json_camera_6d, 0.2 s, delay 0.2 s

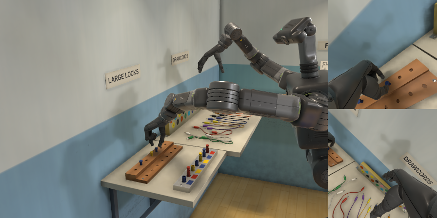R 246 -200 1593, 4 96 28, -96 -4 28, 96, tips 15 -12 123, 21 106 124, 4 106 125, -13 107 122, -28 104 102. L -35 152 1345, 3 96 27, 90 9 -42, 10, tips 15 -29 124, 15 -65 126, 6 -43 74, -10 -40 66, -21 -39 59. Base. Camera 583, -4 -96 -28
{"right": {"position": [0.246, -0.200, 1.593], "rotation": [-0.278, 0.276, -0.920, -0.960, -0.043, 0.277], "gripper": 0.096, "thumb": [0.015, -0.012, 0.123], "index": [0.021, 0.106, 0.124], "middle": [0.004, 0.106, 0.125], "ring": [-0.013, 0.107, 0.122], "little": [-0.028, 0.104, 0.102]}, "left": {"position": [-0.035, 0.152, 1.345], "rotation": [0.430, -0.259, 0.865, 0.902, 0.088, -0.422], "gripper": 0.010, "thumb": [0.015, -0.029, 0.124], "index": [0.015, -0.065, 0.126], "middle": [0.006, -0.043, 0.074], "ring": [-0.010, -0.040, 0.066], "little": [-0.021, -0.039, 0.059]}, "base": [0.000, 0.000, 0.000]}

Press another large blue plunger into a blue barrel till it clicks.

{"right": {"position": [0.247, -0.200, 1.592], "rotation": [-0.278, 0.276, -0.920, -0.960, -0.044, 0.277], "gripper": 0.096, "thumb": [0.015, -0.012, 0.123], "index": [0.021, 0.106, 0.124], "middle": [0.004, 0.106, 0.125], "ring": [-0.013, 0.107, 0.122], "little": [-0.028, 0.104, 0.102]}, "left": {"position": [-0.035, 0.166, 1.348], "rotation": [0.429, -0.259, 0.866, 0.903, 0.093, -0.420], "gripper": 0.010, "thumb": [0.015, -0.029, 0.124], "index": [0.016, -0.064, 0.126], "middle": [0.006, -0.043, 0.073], "ring": [-0.010, -0.040, 0.066], "little": [-0.021, -0.039, 0.059]}, "base": [0.000, 0.000, 0.000]}
